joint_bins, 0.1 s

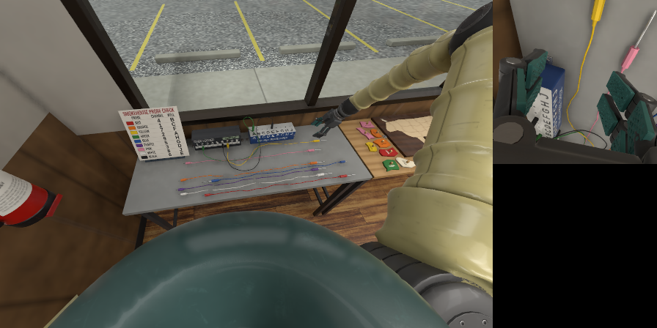R joints 119 35 -1 83 20 -32 44, 812 -504 128, 26 36 -90, -97 11 -23, 72. Torso joints 809. Base. Head -6 55. Camera 121 -9 827, 57 -6 -82, -10 -99 0

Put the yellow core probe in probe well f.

122 114 119 121 122 126 132 163 128 128 128 128 128 128
